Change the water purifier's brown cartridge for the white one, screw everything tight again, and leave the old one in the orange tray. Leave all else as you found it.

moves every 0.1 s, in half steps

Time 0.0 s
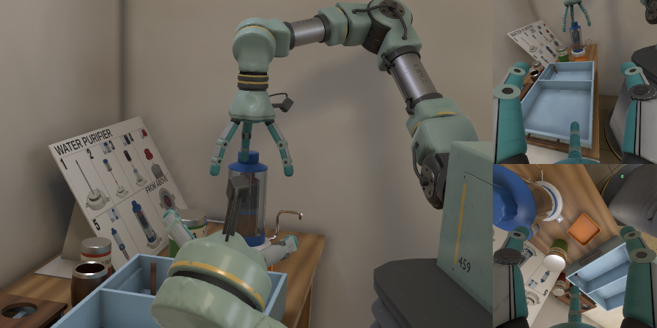C513 R504567540500600500512500401142t500418647i571541647m429541647e571497562 L496569414501528596594467509142t500582647i571459647m429459647e544597334

R502498499 L502498499
R502494499 L503494500
R502482499e493486498 L503482500e498486501
R504466499e496470498 L504466499e498470501
R504448499e496452498 L503448497e498452501
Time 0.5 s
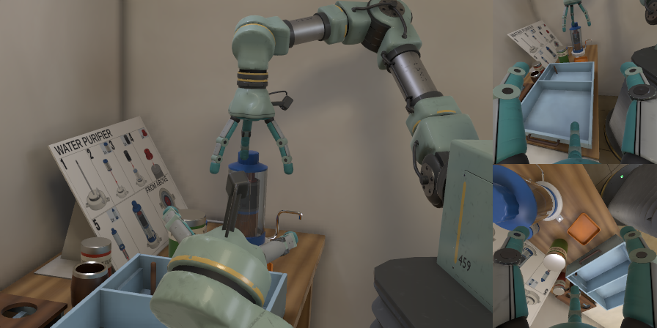C513 R504565539500600500512500401142t500418647i571541647m429541647e571496561 L496567414501528596594467509142t500582647i571459647m429459647e544595334

R504434499e496442495 L503436497e496440501
R504432499e495440494 L502434499e496438501
R502436499e493442495 L503438500e496440501
R502442499e493444498 L503442500e498444501
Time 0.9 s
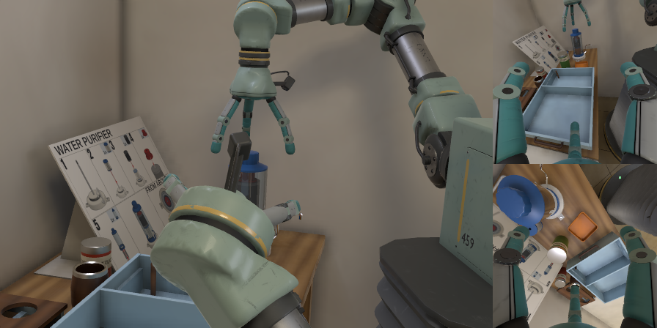C513 R504555539500600500512500401142t500418647i571541647m429541647e571486561 L496557414501528596594467509142t500582647i571459647m429459647e544585334

R502442499e493444498 L503442500e498444501
R502442499e493444498 L503442497e498444501
R504442499e495444497 L503440497e498444501
R504444499e493446498 L503444497e498446501
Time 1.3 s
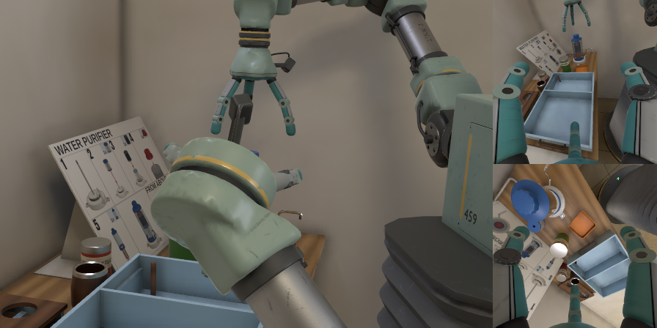C513 R504546539500600500512500401142t500418647i571541647m429541647e571477561 L496547414501528596594467509142t500582647i571459647m429459647e544576334

R504444499e493446498 L502444499e498446501
R502444499e493446498 L503446500e498446501
R502448499e492448499 L503450500e501448502
R502460499e490454503 L503460500e504456502
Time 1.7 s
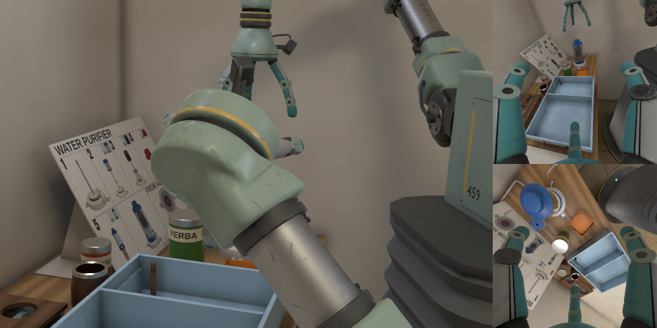C513 R504537539500600500512500401142t500418647i571541647m429541647e571468561 L496539414501528596594467509142t500582647i571459647m429459647e544568334

hold
hold
hold
hold
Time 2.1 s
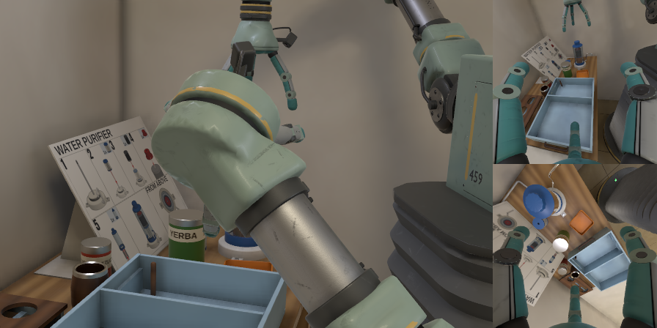C513 R504535540500600500512500401142t500418647i571541647m429541647e570465562 L496536414501528596594467509142t500582647i571459647m429459647e545564334

hold
hold
R504494499
R505496503 B500500501
R508496506500502500500 B500501503
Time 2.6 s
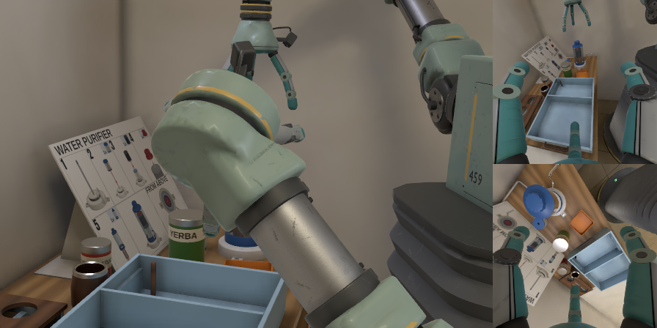C513 R504535540500600500512500401142t500418647i571541647m429541647e571465562 L496536414501528596594467509142t500582647i571459647m429459647e545564334

R510496512 B500502506
R513496515500504500500 B499502508
R515496519500504500500 B499503510
R519496526500506500500 B499503512
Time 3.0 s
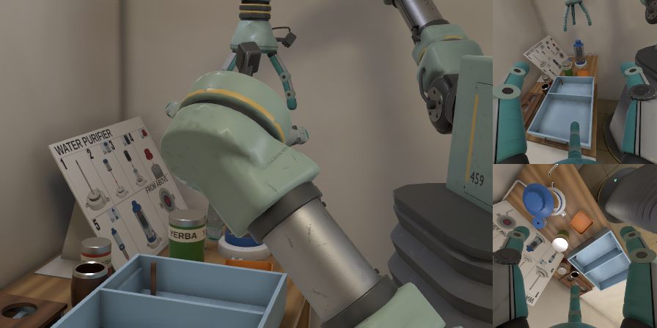C513 R504535539500600499513499401142t500418647i571541647m429541647e570465561 L497536410499528596594467511142t500582647i571459647m429459647e547564332

R523496531501506502500 B499504514
R525496537501508502500 B498504516
R527498542500508500500 B498505518
R530496546500510500500 B499505520
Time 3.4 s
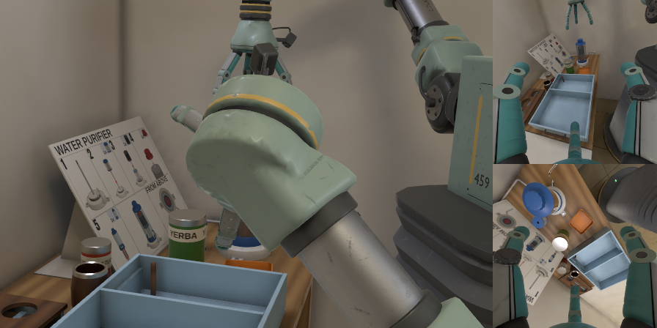C513 R504535539500600499513499401142t500418647i571541647m429541647e571467561 L500536404494528596593467515142t500582647i571459647m429459647e553564328

R531496547502510499500 B499506521
R531496550502512499500 B498506522
R533496553502512499500 B498507523
R539496556500512500500 B498507525
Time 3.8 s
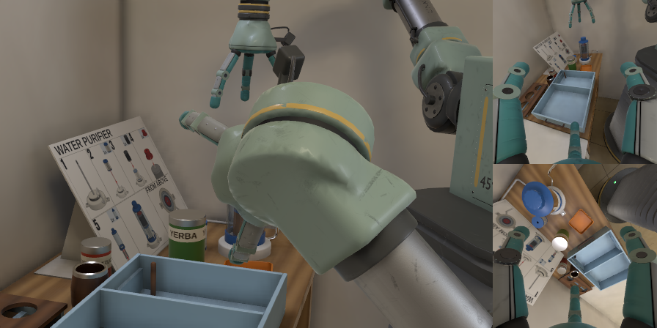C513 R503535538500600499513499401142t500418647i571541647m429541647e571468559 L503536394488528595592467521142t500582647i571459647m429459647e561564323

R538496559501512502500 B498507525
R538496559500512500500 B498506526
R538496562500512500500 B498507526
R536498563502512499500 B498507526
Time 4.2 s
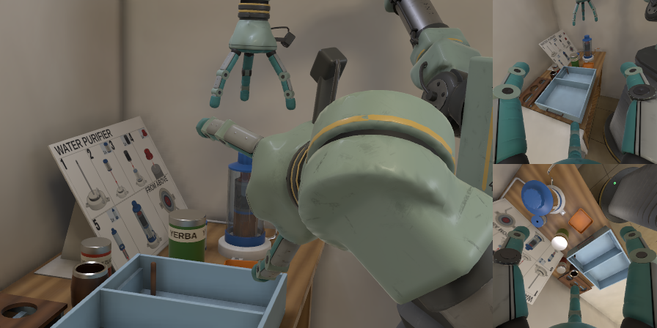C513 R503535538500600499513499401142t500418647i571541647m429541647e571470557 L509536384481528594590467528142t500582647i571459647m429459647e571564317

R538498562503512500500 B497507526
R540496561503512500500 B498507526
R540496561500512500500 B498507525
R537496558500512500500 B498507524
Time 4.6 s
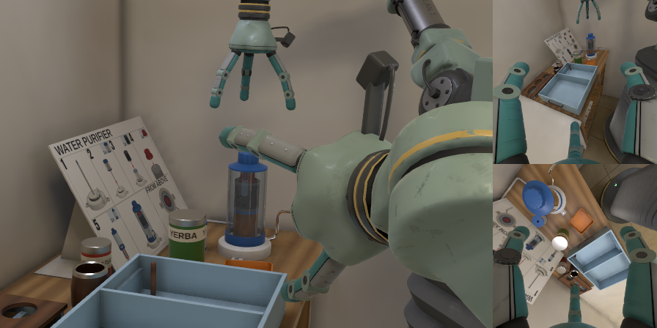C513 R503535538500600500514500401142t500418647i571541647m429541647e572471554 L515536374475528593588467534142t500582647i571459647m429459647e582564312

R533496556500512500500 B498506523
R533498553502512499500 B498506522
R532496551502512499500 B498506521
R529498548502510499500 B498506520
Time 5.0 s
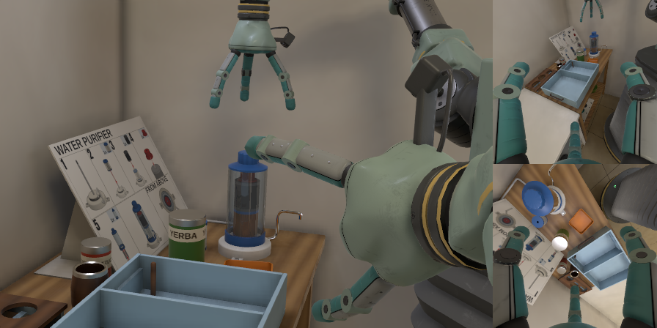C513 R503535538500600500513500401142t500418647i571541647m429541647e573472551 L520536367469528591586467539142t500582647i571459647m429459647e592564308

R528496544500508500500 B499505518
R527496540500508500500 B499504516
R522496536500506500500 B499504515
R519498533500506500500 B499503513
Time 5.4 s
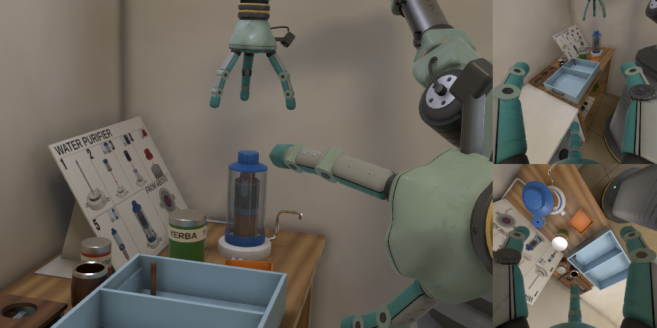C513 R503535538500600499513499401142t500418647i571541647m429541647e573472548 L525536361465528589584467543142t500582647i571459647m429459647e599564305

R517498527501506502500 B499503510
R515498521 B499502508
R511496514 B499502506
R509496508500502500500
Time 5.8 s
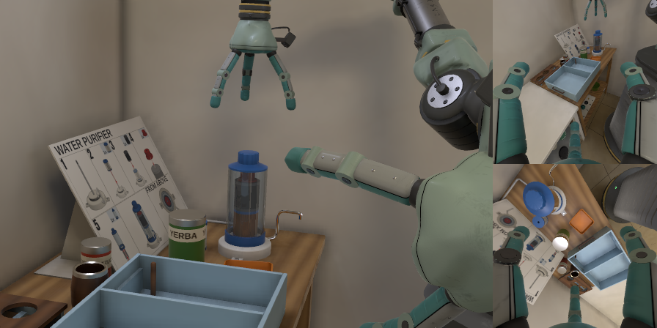C513 R503535539500600500513500401142t500418647i571541647m429541647e574472547 L527536358463528589583467545142t500582647i571459647m429459647e603564304

hold
hold
hold
hold
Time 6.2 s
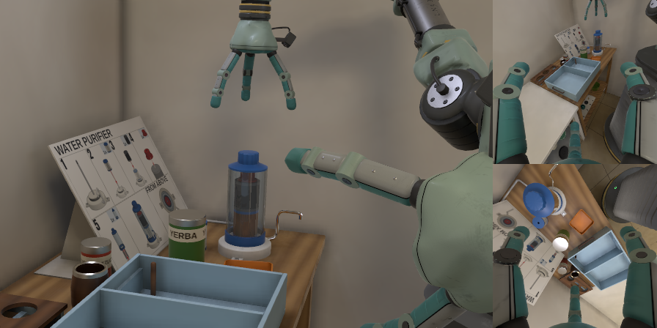C513 R503535539500600500513500401142t500418647i571541647m429541647e574472547 L527536358463528589583467545142t500582647i571459647m429459647e603564304

hold
R507500521500532500500t500502500i499499500m501499500
R507504543500564500500t500510500i492495500m508495500
R509510568500598500500t500512500i490494500m510494500
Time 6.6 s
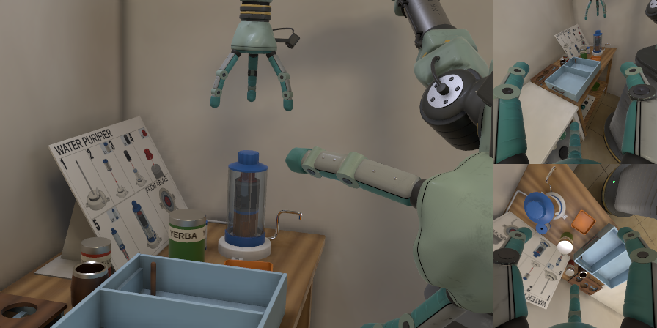C513 R504536543500600499493499400135t500425647i566538647m434538647e574472547 L527536358463528589583467545142t500582647i571459647m429459647e603564304

R509514580500614500500t500510500i491495500m509495500
R510518585500622500500t500507499i491495499m509495499
R510520585502624499500t500506500i491495500m509495500e495514509
R510524582502626499500t500505500i491495500m510495500
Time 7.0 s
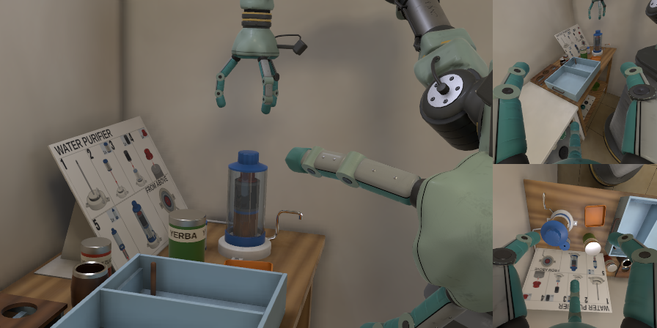C513 R505539557500600499432500427111t500435647i554531647m446531647e575473548 L527536358463528589583467545142t500582647i571459647m429459647e603564304

R509528580502626499500t500506500i490494500m510494500
R509538578503626500500t500507500i490494500m510494500
R509546570503624500500t500508500i490494500m510494500
R508554553503612500500t500508500i490494500m510494500
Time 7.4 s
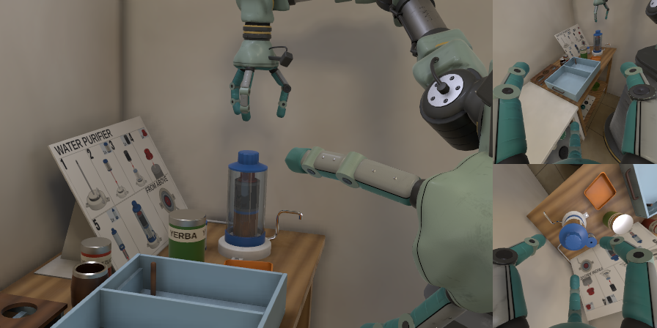C513 R506546569500600500401500488087t500443647i543524647m458524647e573477550 L527536358463528589583467545142t500582647i571459647m429459647e603564304

R506556536501594502500t500508500i490494500m510494500e492532519
R506542516500560500500t500508500i496498500m504498500e496528517
R505522506500532500500t500508500i496498500m504498500e498518510
Rt500511500
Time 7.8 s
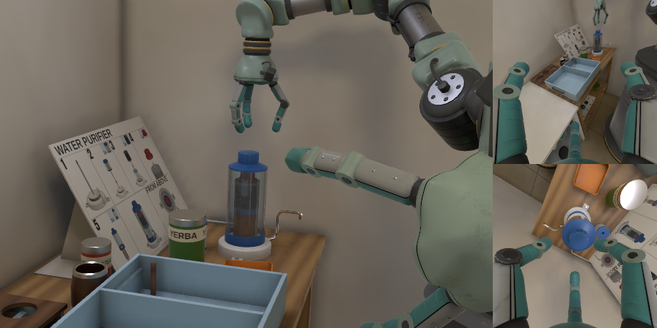C513 R506552573500600500403501523070t500453647i536521647m464520647e573481552 L527536359463528589583467545142t500582647i571459647m429459647e603564304

Rt500505499i490494498m510494498
Rt500502500i498499500m501499500
Rt500505499i495497499m505497499
Rt500503501i503502501m497502501
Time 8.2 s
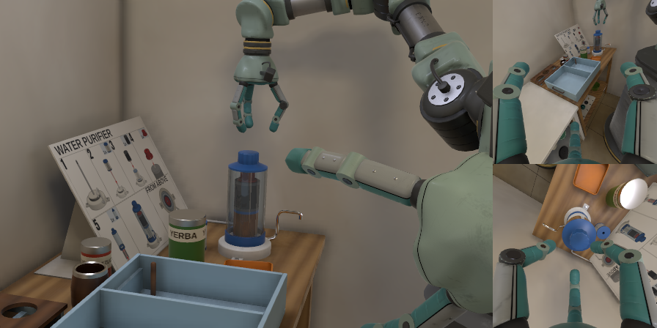C513 R506552573501600500403501523058t500460646i530517646m469517646e573481552 L527536358463528589583467545142t500582647i571459647m429459647e603564304

hold
R504494499
R506494498i502501500m498501500
hold
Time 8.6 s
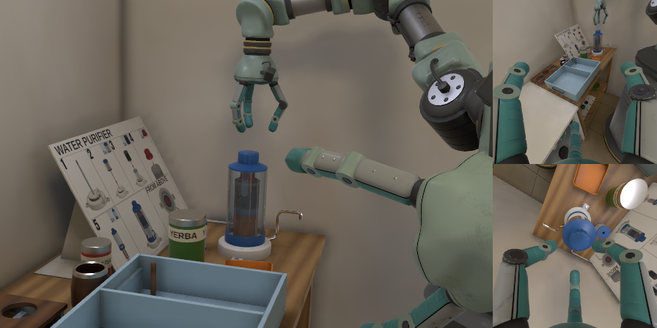C513 R506552573501600500403501523062t500461647i533519647m467519647e573481552 L527536358463528589583467545142t500582647i571459647m429459647e603564304

hold
hold
hold
R499518496
R494540492
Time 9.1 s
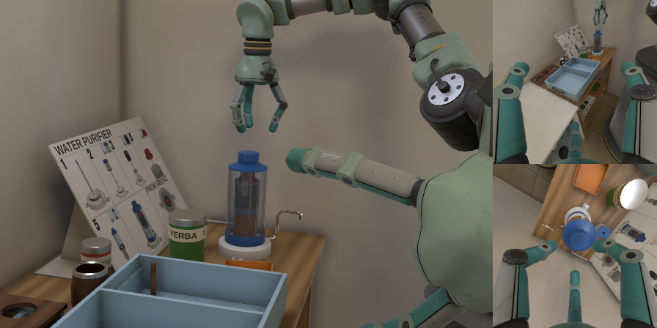C513 R506553572501600500403501523062t500461647i534519647m466519647e573481552 L527536358463528589583467545142t500582647i571459647m429459647e603564304

R491564489
R491574489
R495572491
R498560494t500506500i496498500m504498500
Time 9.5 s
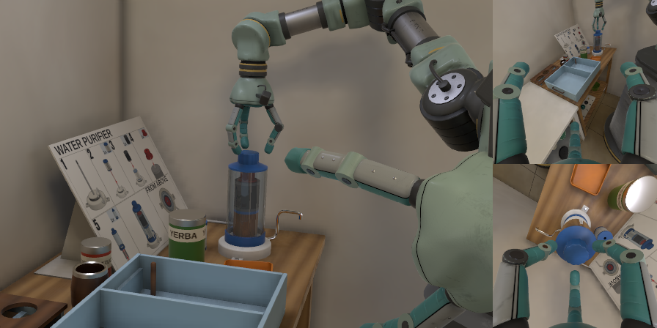C513 R504565571501600500403501523062t500461647i534519647m466519647e570486555 L527536358463528589583467545142t500582647i571459647m429459647e603564304

R502536496501498502500t500513500i489494500m511494500
R504518499t500513500
R504502499501496502500t500507500i490494500m510494500
Rt500505499i495497499m500500499
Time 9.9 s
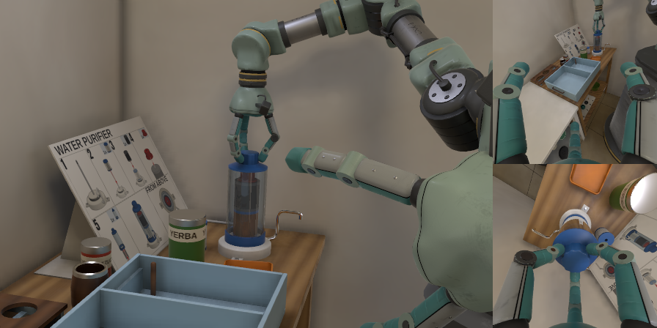C513 R504569571500600501402500522042t500473647i525514647m473516648e570488556 L527536358463528589583467545142t500582647i571459647m429459647e603564304

R503498497498496501500t500506497i494497497m507495497
Rt500515494i484490492m519489492
Rt500519491i478486488m527485487
R504498499500498500500t500517493i481488490m524487489
Rt500519492i478487488m526486487
